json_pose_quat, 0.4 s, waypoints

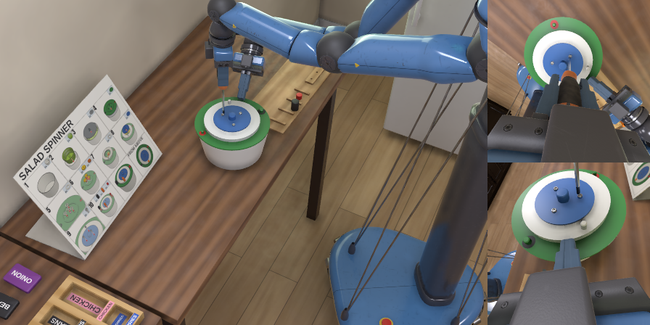R 559 -257 132, 27 78 -57, 95 -32 1, 0. L 617 -170 280, 2 -1 -100, 3 -100 1, 30. Base. Camera 651 1219 1458, -5 -67 -74, -100 6 0
{"right": {"position": [0.559, -0.257, 0.132], "rotation": [0.269, -0.718, -0.519, -0.379], "gripper": 0.000}, "left": {"position": [0.617, -0.170, 0.280], "rotation": [0.004, 1.000, 0.015, 0.008], "gripper": 0.030}, "base": [0.000, 0.000, 0.000]}

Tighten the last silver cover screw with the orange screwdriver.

{"right": {"position": [0.559, -0.257, 0.127], "rotation": [0.268, -0.721, -0.518, -0.375]}, "left": {"position": [0.616, -0.171, 0.280], "rotation": [0.005, 0.888, 0.459, 0.004], "gripper": 0.000}}
